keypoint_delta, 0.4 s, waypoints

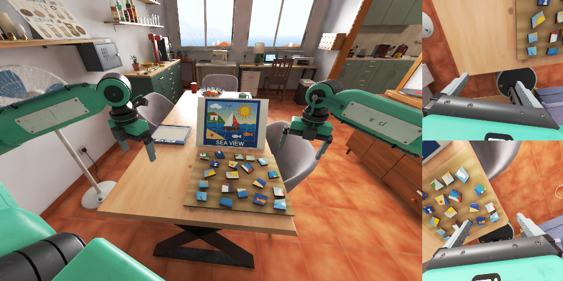R 318 348 423, 0 100 0, 91 0 -41, 110. L -243 324 388, 0 100 0, 91 0 -41, 110. Base. Camera 579, 0 58 82, 100 0 0

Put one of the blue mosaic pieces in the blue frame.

R499500501 L500500500 B504612392
